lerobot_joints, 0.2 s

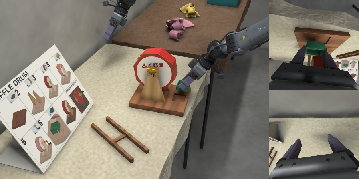R joints 0 67 -55 120 -1 -57 -58, 351 -328 163, 50 -13 -85, -65 -71 -28, 91. L joints 30 54 -104 108 12 -28 36, 277 143 82, 39 -44 -81, 83 54 11, 55. Torso joints 603. Base. Camera 1163 949 814, -51 -67 -54, -79 61 0
{"right_j1.pos": 0.2, "right_j2.pos": 67.0, "right_j3.pos": -55.0, "right_j4.pos": 120.0, "right_j5.pos": -1.4, "right_j6.pos": -56.9, "right_j7.pos": -57.6, "right_grip.pos": 97, "left_j1.pos": 29.6, "left_j2.pos": 54.0, "left_j3.pos": -104.2, "left_j4.pos": 108.0, "left_j5.pos": 11.8, "left_j6.pos": -27.7, "left_j7.pos": 35.6, "left_grip.pos": 59, "t1.pos": 603.1, "forward.pos": 0.0, "left.pos": 0.0, "turn_left.pos": 0.0}

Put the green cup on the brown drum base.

{"right_j1.pos": 0.2, "right_j2.pos": 67.0, "right_j3.pos": -55.1, "right_j4.pos": 119.9, "right_j5.pos": -1.2, "right_j6.pos": -56.8, "right_j7.pos": -57.7, "right_grip.pos": 97, "left_j1.pos": 29.8, "left_j2.pos": 53.2, "left_j3.pos": -102.4, "left_j4.pos": 103.8, "left_j5.pos": 10.8, "left_j6.pos": -24.2, "left_j7.pos": 38.7, "left_grip.pos": 56, "t1.pos": 604.2, "forward.pos": 0.0, "left.pos": 0.0, "turn_left.pos": 0.0}
